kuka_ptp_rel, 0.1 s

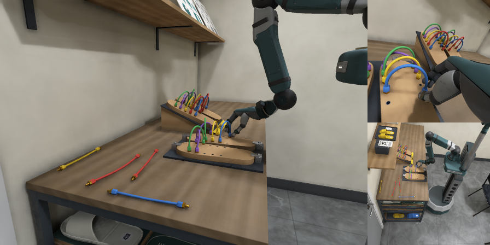R joints 7 69 133 -78 34, 475 -21 53, 42 29 -86, 81 -55 21, 18, tips 15 29 125, 24 62 126, 7 62 125. Torso joints 775. Base. Camera 219 822 307, 48 -84 -25, -87 -50 1

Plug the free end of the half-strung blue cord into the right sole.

PTP_REL {A1 0.07, A2 -0.02, A3 0.08, A4 -0.04, A5 0.60}
GRIP(16.5)
